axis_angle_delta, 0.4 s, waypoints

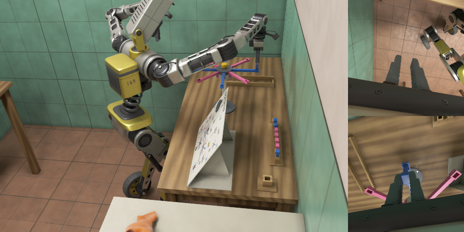R 554 -301 307, 0 0 -100, -69 -73 0, 15. L 304 276 316, 0 0 -100, -73 -69 0, 20. Base. Camera -673 -1497 1165, 41 71 -58, 83 -55 -8

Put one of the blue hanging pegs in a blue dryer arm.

right position: 0.0 -0.1 -3.5; gripper: 0.0
left position: 0.0 0.0 0.0
base: 0.0 0.0 0.0
